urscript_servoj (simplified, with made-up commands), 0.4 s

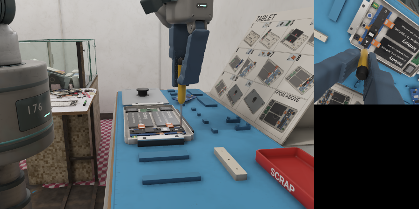R joints 16 40 89 0 51 -52, 615 -171 122, 0 0 -100, -58 82 0, 12. Torso joints 246. Base. Camera 675 -641 203, -21 94 -26, 98 22 0
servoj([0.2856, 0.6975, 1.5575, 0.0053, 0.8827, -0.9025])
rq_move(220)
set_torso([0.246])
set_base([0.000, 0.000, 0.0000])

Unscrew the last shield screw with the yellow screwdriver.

servoj([0.2906, 0.6947, 1.5729, -0.0017, 0.8676, -1.8656])
rq_move(245)
set_base([0.000, 0.000, 0.0002])
